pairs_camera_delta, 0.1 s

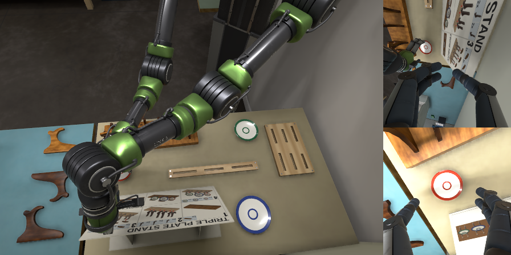R -306 152 825, -4 45 89, 99 15 -3, 109, tips 0 -64 146, 12 62 147, -12 62 147. L -211 212 543, -20 33 92, 10 94 -32, 20, tips 0 19 145, 12 -19 146, -12 -18 147. Base. Camera 1759, 4 -46 -89

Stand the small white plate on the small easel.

R: position x=-1 y=+8 z=+17 rotation rx=-0.4 ry=-0.1 rz=+0.1 grip=+1 thumb thumb_x=+0 thumb_y=+0 thumb_z=+0 index index_x=+0 index_y=+0 index_z=+0 middle middle_x=+0 middle_y=+0 middle_z=+0 | L: position x=+0 y=+0 z=+0 grip=+1 thumb thumb_x=+0 thumb_y=+0 thumb_z=+0 index index_x=+0 index_y=-1 index_z=+0 middle middle_x=+0 middle_y=-1 middle_z=+0 | base forward=+0 left=+0 turn_left=+0.0
